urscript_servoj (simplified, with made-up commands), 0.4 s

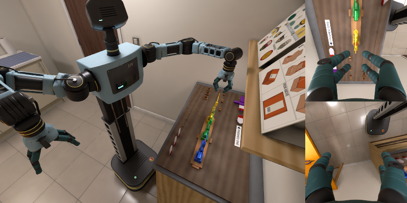R joints 64 135 -49 135 -62 92 98, 224 -430 1270, 0 0 -100, 0 100 0, 112, tips 19 -66 131, 19 66 131, -19 66 131, -19 -66 131. L joints 89 67 -82 81 89 -96 27, 505 427 1187, 0 -1 -100, -98 -22 0, 27, tips 19 22 131, 19 -21 131, -19 -21 131, -19 22 131. Torso joints 885. Base. Camera 661 -387 1725, -51 55 -66, 76 65 -3
right: servoj([1.1173, 2.3533, -0.8573, 2.3639, -1.0813, 1.5981, 1.7027])
right: rq_move(0)
right: set_thumb([0.019, -0.066, 0.131])
right: set_index([0.019, 0.066, 0.131])
right: set_middle([-0.019, 0.066, 0.131])
right: set_ring([-0.019, -0.066, 0.131])
left: servoj([1.5497, 1.1617, -1.4365, 1.4170, 1.5540, -1.6815, 0.4775])
left: rq_move(194)
left: set_thumb([0.019, 0.022, 0.131])
left: set_index([0.019, -0.021, 0.131])
left: set_middle([-0.019, -0.021, 0.131])
left: set_ring([-0.019, 0.022, 0.131])
set_torso([0.885])
set_base([0.000, 0.000, 0.0000])

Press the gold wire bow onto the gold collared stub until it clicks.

right: servoj([1.1170, 2.3547, -0.8688, 2.3702, -1.0893, 1.5883, 1.7031])
left: servoj([1.5416, 1.1672, -1.4504, 1.4072, 1.5448, -1.6586, 0.4607])
left: rq_move(193)
left: set_index([0.019, -0.022, 0.131])
left: set_middle([-0.019, -0.022, 0.131])
set_torso([0.889])
set_base([0.000, 0.000, 0.0001])
